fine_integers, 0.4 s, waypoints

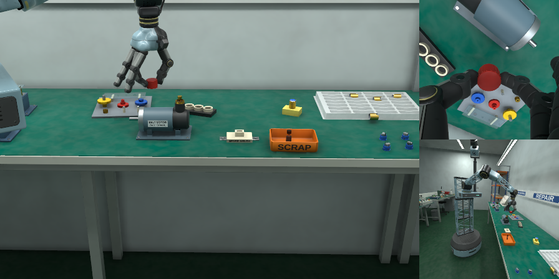R 669 447 155, 0 1 -100, -100 -6 0, 29, tips 0 -27 175, 30 98 175, 0 25 177, -30 108 170. Base. Camera 27 -1075 681, 45 79 -41, 87 -49 -1
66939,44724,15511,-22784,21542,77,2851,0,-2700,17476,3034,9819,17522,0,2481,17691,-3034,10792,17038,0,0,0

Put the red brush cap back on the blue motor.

68378,40141,17412,-25705,18051,68,1386,0,-407,16537,3034,9813,17524,0,-1146,16019,-3034,10858,16947,-10,0,-1
